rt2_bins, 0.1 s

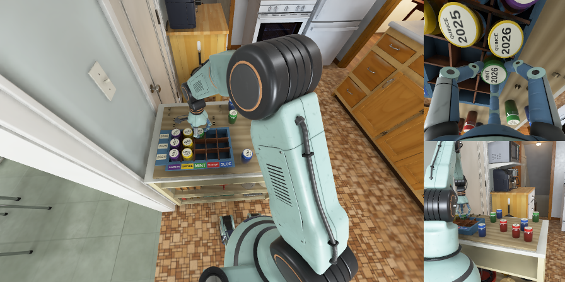R 472 238 95, -1 0 -100, 96 -27 -1, 41, tips 0 -29 146, 25 14 146, -24 14 146. Base. Head -4 58. Camera 41 205 684, 53 -4 -85, -7 -100 0

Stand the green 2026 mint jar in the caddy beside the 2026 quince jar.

0 128 128 129 128 128 128 180 128 124 129 132 131 129 124 131 129 128 128 128 128 128
